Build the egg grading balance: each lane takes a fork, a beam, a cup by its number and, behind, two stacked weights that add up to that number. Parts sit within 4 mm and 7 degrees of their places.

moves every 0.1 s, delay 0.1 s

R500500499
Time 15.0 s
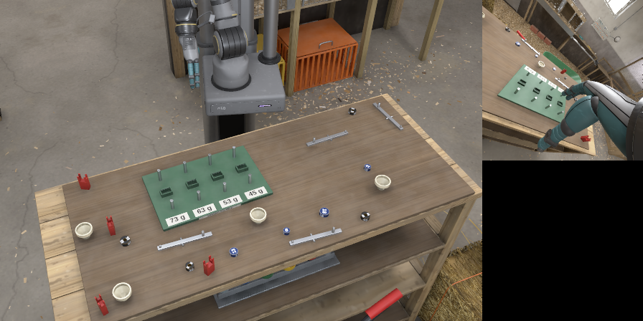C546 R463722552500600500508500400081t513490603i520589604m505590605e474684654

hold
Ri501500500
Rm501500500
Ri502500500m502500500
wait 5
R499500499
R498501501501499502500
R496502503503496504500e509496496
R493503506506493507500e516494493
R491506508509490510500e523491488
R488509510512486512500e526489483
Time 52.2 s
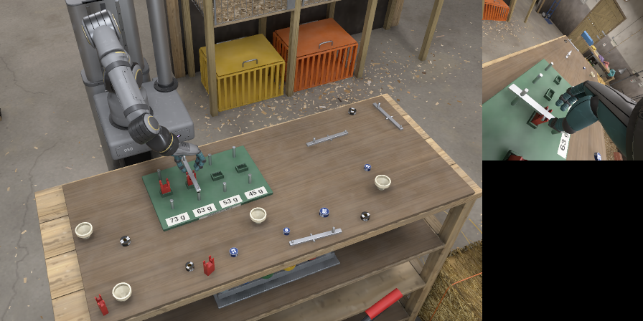C546 R462763493501600498598499522025t513520605i520558605m506558605e404684547

R518500416494535500500
R519500416494535500500
R519500416494536501500
R519500415494536501500
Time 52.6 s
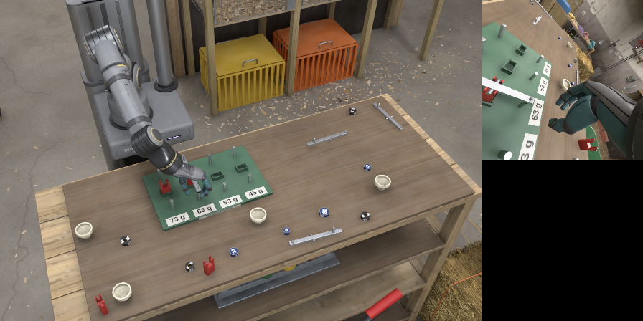C546 R467763468499600493599500486026t513520605i520558605m506559605e408691536

R519500415494536502500
R519501416494535502500
R518505424494532503500
R516510434495527503500
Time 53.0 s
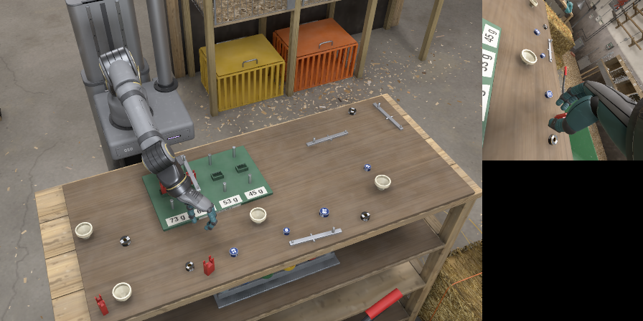C546 R472763442494599490587501451026t513520605i520559605m506559605e420705526

R513514453496520502500
R509516471497513501500
R505512486
R502507494
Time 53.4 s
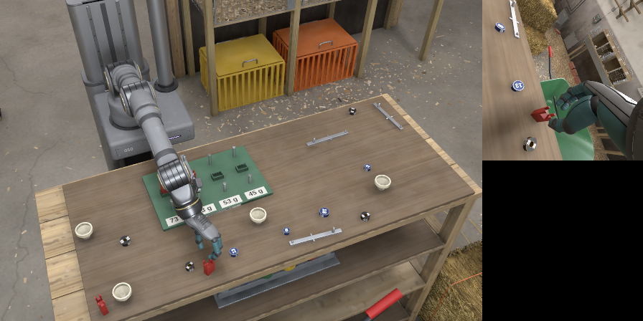C546 R476767428489599488575501434026t513520605i520559605m506559605e428722520

hold
R500501499
hold
hold
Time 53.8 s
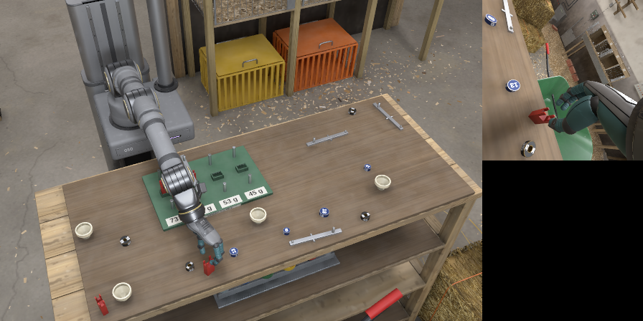C546 R476768427489599488574500433026t513520605i520559605m506559605e429723520

R499505501
R499511501499501500500
R499522501
R499530501
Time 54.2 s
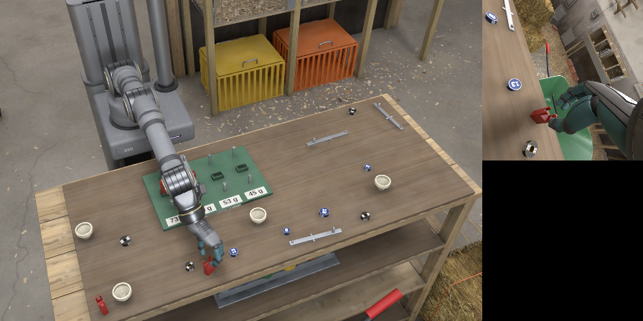C546 R476771427489599487574500433026t513520605i520559605m506559605e428722520

R499530501
R499525501
R500516500
R500509500
